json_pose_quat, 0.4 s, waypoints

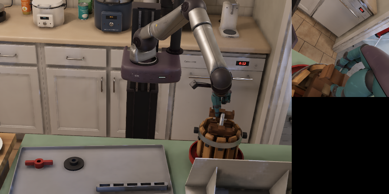R 450 306 1106, 2 13 -99, -99 14 0, 23, tips 15 27 124, 24 65 126, 6 65 125, -10 42 56, -22 42 51. Base. Camera 1898 -14 2005, -86 2 -50, -1 100 5
{"arm": {"position": [0.450, 0.306, 1.106], "rotation": [0.051, -0.654, 0.753, 0.041], "gripper": 0.023, "thumb": [0.015, 0.027, 0.124], "index": [0.024, 0.065, 0.126], "middle": [0.006, 0.065, 0.125], "ring": [-0.010, 0.042, 0.056], "little": [-0.022, 0.042, 0.051]}, "base": [0.000, 0.000, 0.000]}

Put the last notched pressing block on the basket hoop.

{"arm": {"position": [0.452, 0.307, 1.105], "rotation": [0.051, -0.660, 0.748, 0.042], "gripper": 0.008, "thumb": [0.017, 0.050, 0.117], "index": [0.022, 0.053, 0.122], "middle": [0.006, 0.056, 0.121], "ring": [-0.011, 0.042, 0.057], "little": [-0.021, 0.042, 0.051]}}
